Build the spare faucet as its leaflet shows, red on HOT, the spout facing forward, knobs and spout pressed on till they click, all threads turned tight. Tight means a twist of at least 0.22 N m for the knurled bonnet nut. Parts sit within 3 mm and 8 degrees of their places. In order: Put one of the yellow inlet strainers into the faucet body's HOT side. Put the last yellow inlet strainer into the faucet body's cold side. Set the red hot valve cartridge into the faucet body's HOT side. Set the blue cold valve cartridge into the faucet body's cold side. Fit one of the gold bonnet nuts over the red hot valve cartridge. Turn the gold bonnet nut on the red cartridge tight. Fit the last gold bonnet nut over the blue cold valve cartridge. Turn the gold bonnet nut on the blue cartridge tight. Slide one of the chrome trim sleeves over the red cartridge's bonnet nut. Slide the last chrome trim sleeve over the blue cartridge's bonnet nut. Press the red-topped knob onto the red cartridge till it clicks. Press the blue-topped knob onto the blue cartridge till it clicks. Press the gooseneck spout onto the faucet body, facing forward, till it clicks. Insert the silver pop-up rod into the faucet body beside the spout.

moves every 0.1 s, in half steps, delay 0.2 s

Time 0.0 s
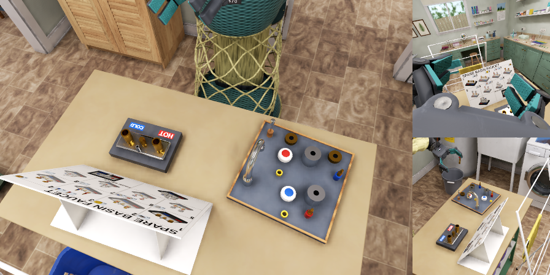C561 R483589364447523418430543557112e404548452

hold
R502502499
R506510495504498500500
R514526487510496502500
R522544477515492504500
R533560470520488504500e512526459
R541576469524486505500e514536448
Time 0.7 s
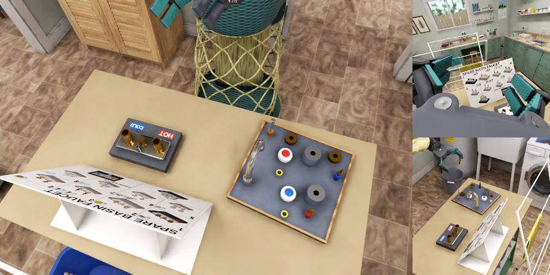C561 R485593362449527418428539558112e405550449

R546590466529484507500e518540443
R552600465531480506500e521546440
R559608469533478505500e522552437
R563612474535478504500e524556437
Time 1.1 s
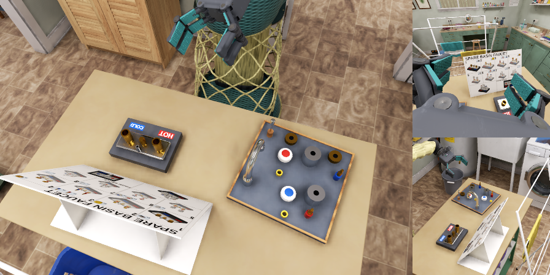C561 R495611355456541420421524556112e409559436

R565614479534476502500e525560438
R566612486531476501500e523560444
R560604493529476500500e521560449
R556596499526478499500e519558454
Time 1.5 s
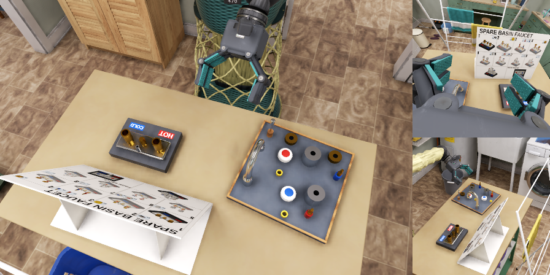C561 R508636349468560426412509546112e416571423

R550582499523480498500e518550461
R545568502519482498500e515544469
R532548503513488499500e510534478
R520534504508492499500
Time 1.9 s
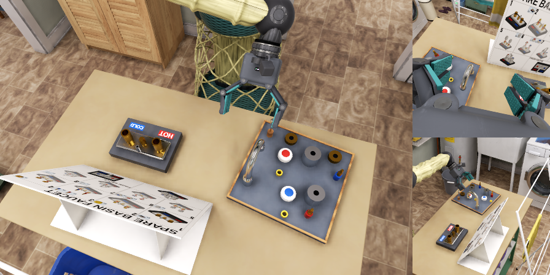C561 R520656349479573435405501532112e420582414

R511516504
R505504502502498499500
hold
hold
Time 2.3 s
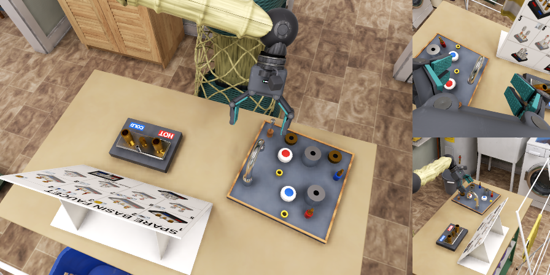C561 R524662349482576438404500528112e421586412

hold
R527492501500494500477
R555488500500488500460
R570510486500484500460
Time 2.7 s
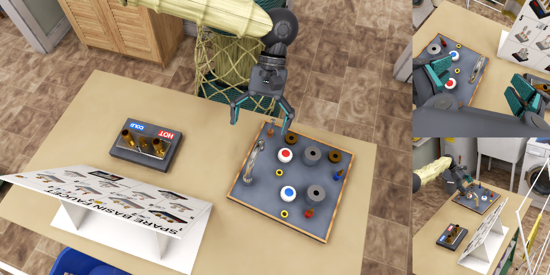C561 R527661349484577438403500525112e423585411

R572542470500480500460
R552570459502482499460
R532586455502484499474
R513594457500486500500
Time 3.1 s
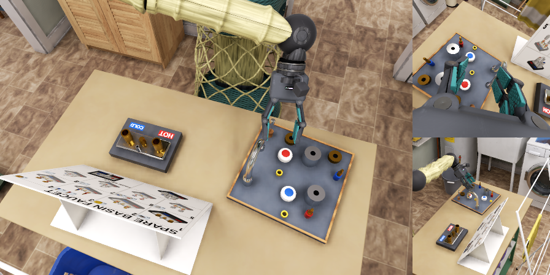C561 R541669344492577437401500513051e432591406

R502592460500488500500
R495578469499490498500
R493556479499494498500
R493530490
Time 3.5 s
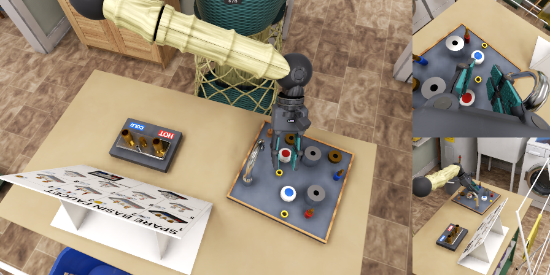C561 R542688335497578437400500504036e434603401

R498510496
hold
hold
hold
R499518498
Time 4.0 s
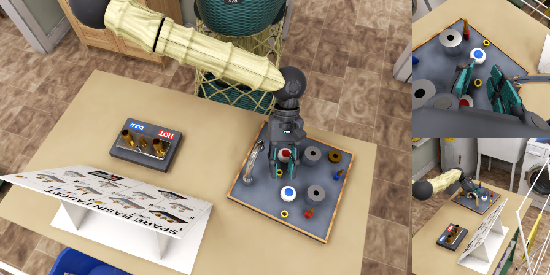C561 R542692334498578437400500503036e433605400

R497534499498498501490
R499528498
R500510500
hold
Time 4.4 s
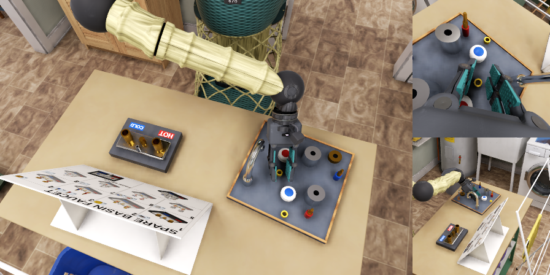C561 R541697333499577436400500502026e434608399

R501498502500500500489
hold
hold
hold
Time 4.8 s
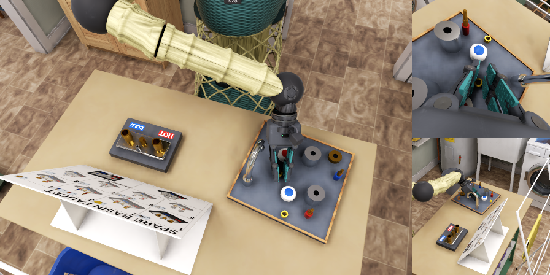C561 R541697334499577436400500502017e434608399

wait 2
R498474501
R496444502e487474510
R491416504500502500500
R483402506
R476396506
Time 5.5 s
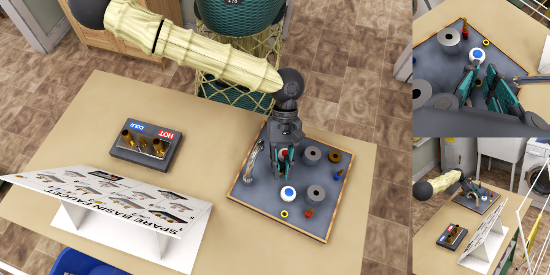C561 R541689334499577436400500502017e431603402

R468394508
R458400510
R450404511
R440410514500502500500
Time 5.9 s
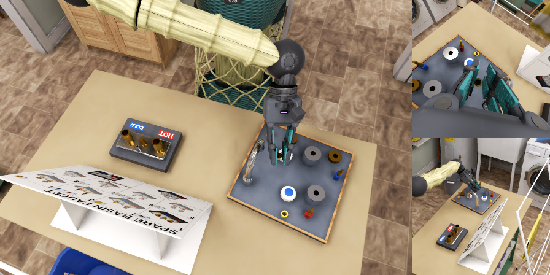C561 R535666335498577436400500503017e423590409

R432416515e435470545
R422426517
R412438520
R407448522500502500500
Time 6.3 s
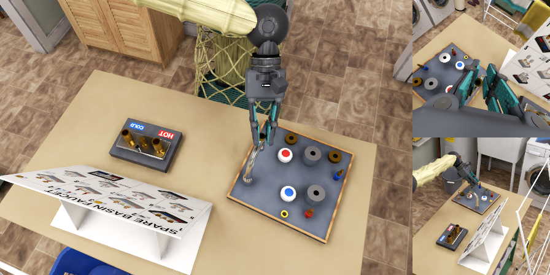C561 R521647339498577436400500503017e408582419

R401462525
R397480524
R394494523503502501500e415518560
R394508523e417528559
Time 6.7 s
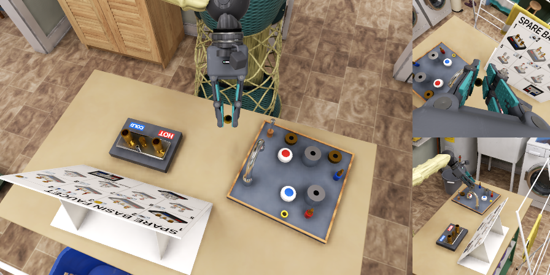C561 R500637344498577436400501504017e390581433

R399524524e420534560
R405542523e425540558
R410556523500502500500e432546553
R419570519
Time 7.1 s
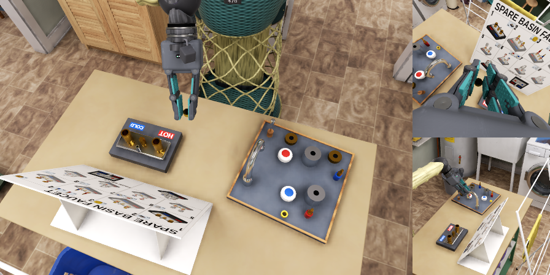C561 R477640349497577436400501505017e372588447

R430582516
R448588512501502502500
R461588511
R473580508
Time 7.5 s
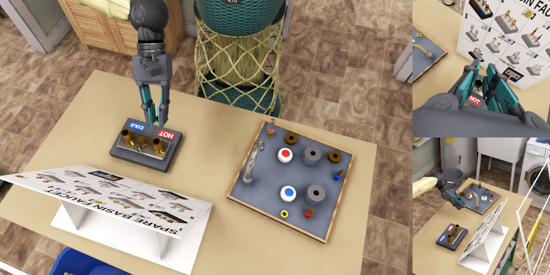C561 R460656353497577436400501506017e360599455

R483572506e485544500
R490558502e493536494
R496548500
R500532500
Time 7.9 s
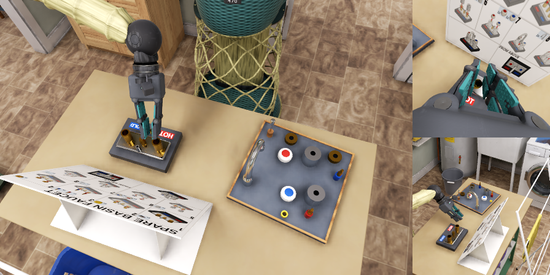C561 R454673355496577436400500506017e357608456

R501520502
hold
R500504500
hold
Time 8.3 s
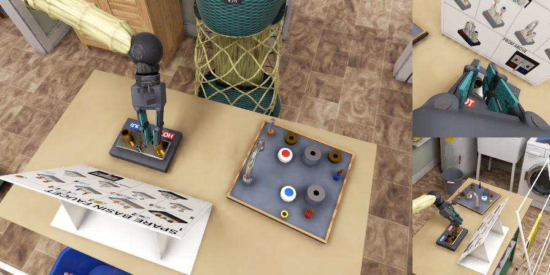C561 R454680355496577436400500506017e357610455

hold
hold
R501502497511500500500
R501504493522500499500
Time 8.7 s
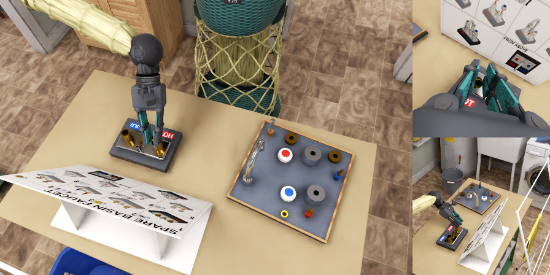C561 R454680355496577436400500506017e357610455

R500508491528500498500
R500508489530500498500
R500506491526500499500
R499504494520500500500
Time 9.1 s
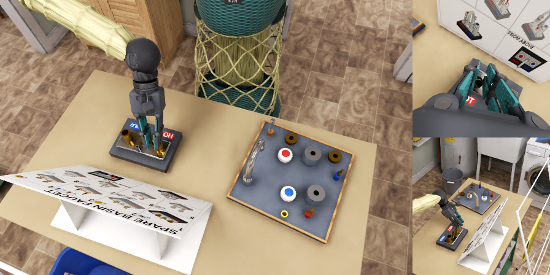C561 R453682353497588452400500506017e360607451

R501508497511500500500
R502510499
hold
hold
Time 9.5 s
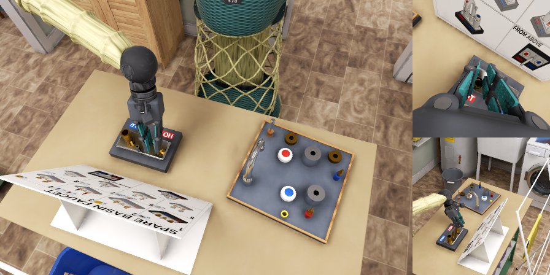C561 R454683352498592461400500506017e363606448

R500500500
R500494500
R500492500
hold
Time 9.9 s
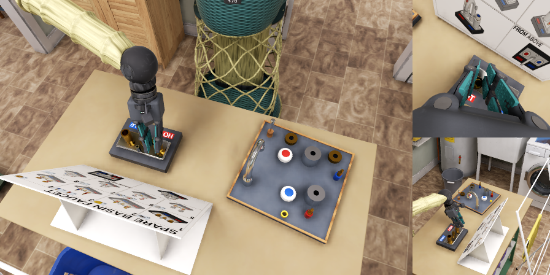C561 R454682352498592461400500506017e363605448

hold
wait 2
R503502501
R503504501
R503506501
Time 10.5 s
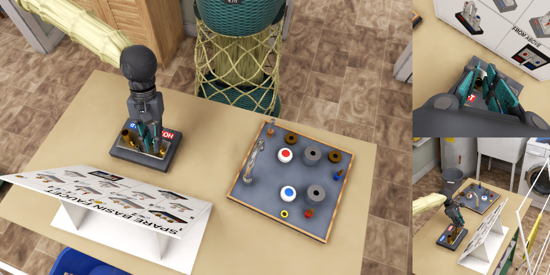C561 R454682352498592461400500506017e363605449

R502506499
hold
R500504500
hold
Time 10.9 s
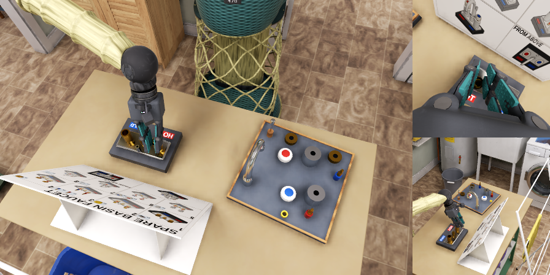C561 R454683352498592460400500506017e363606448

hold
R500504500500500500511
hold
hold
hold
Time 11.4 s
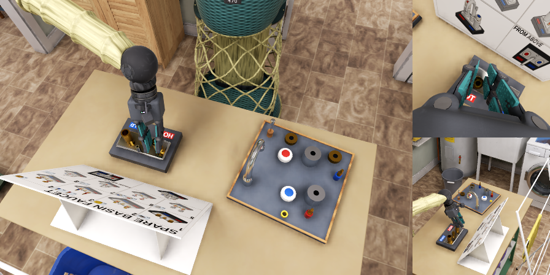C561 R454683352498592461400500506028e363606448

hold
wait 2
R513476494498504501500
R530456484494506501503
R559454469490506502500e541476460
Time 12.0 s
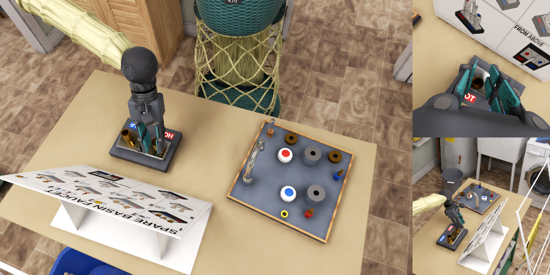C561 R454683352497592460400500507028e363605448

R583466456490506502500e563478436
R595478448490506502500e576478426
R597484448490506502500e583482426
R598490449492506501500
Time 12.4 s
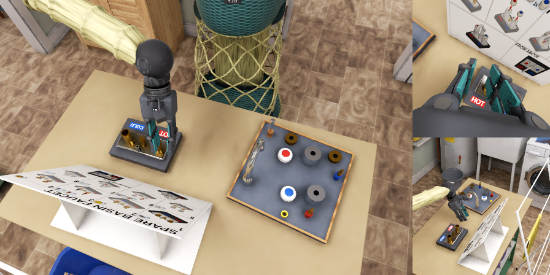C561 R468674344494589455401499512031e376599435

R597494448492506501503
R599500447492504501500
R597504448491504500500
R595506448491504500500
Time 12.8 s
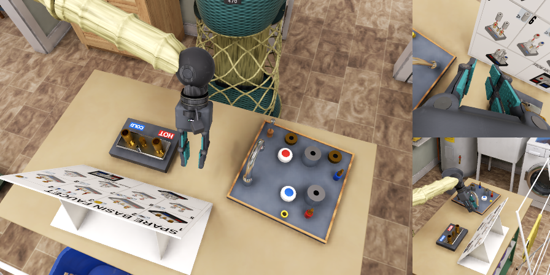C561 R489672332491586450401499516034e396597420

R595508448492504501500e595514444
R597516448492506501500
R595522448492506501500
R593526449492504501503
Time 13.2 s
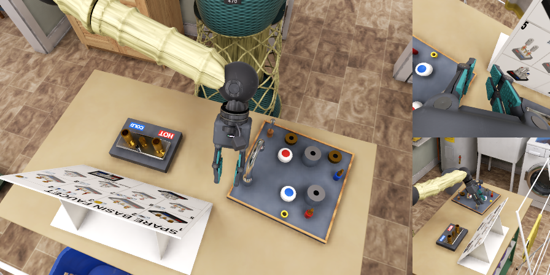C561 R510674321488583446402499520034e417599408

R591532453489504500500
R585544455489506500500
R574554460489506500500
R552556470490506502500
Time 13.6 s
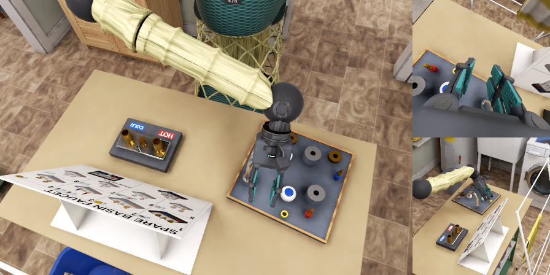C561 R531681310485580442403499524037e440605399

R531548482492504501500
R512528492
R502510499497500499500
hold
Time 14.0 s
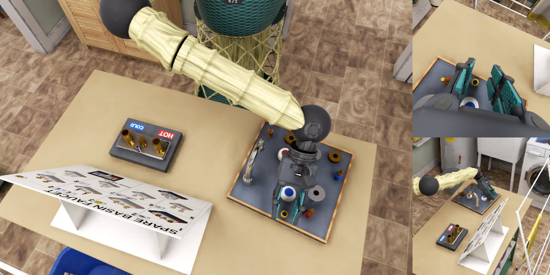C561 R541692304481576438404499528037e451611396

hold
hold
R498500501
hold
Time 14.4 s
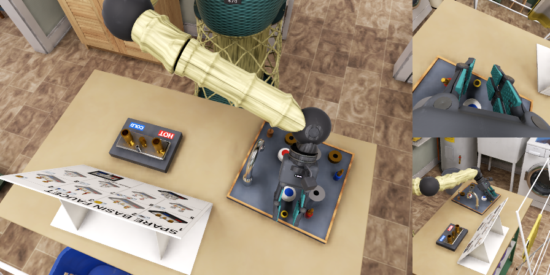C561 R541692304482576438404500528037e451611395

hold
R500518500
R501532502500500500489
R501526502
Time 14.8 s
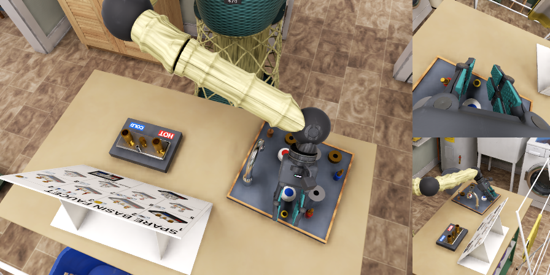C561 R541692304482576437404500528037e451612395

R500508500
hold
R500500500500500500489
hold
